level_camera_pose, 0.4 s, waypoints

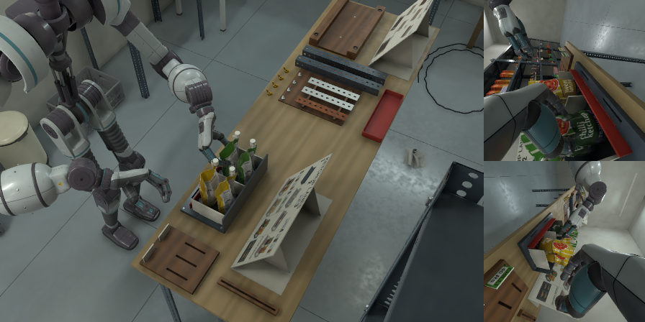R -281 1303 792, 66 52 -54, 64 -1 77, 34, tips 21 31 153, 30 85 154, 5 85 154. L -68 1398 1051, 71 65 -29, 38 0 93, 46, tips 23 -23 154, 30 -89 155, 6 -89 156. Base. Camera 1499, -1 81 59, 100 1 0
R430826448566552446564499577034t500500500i500500500m500500500 L483849513571565471538500593046t500500500i500500500m500500500 B500500500

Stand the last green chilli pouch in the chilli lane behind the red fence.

Rt500499500i500499500m500499500 L482849512571565471538500593030t499492499i500503499m500504499 B499501500
